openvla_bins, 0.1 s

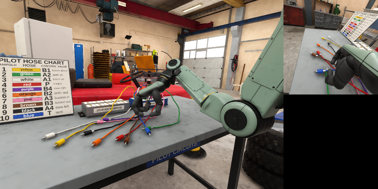R 20 95 586, -4 98 -21, -100 -4 3, 11, tips 22 35 129, 23 78 130, 8 53 90, -13 48 80. Camera 1100, 4 -98 -18

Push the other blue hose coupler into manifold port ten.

128 133 124 135 116 127 24 128 128 128 128 128 128 128 128 128 128 128 128
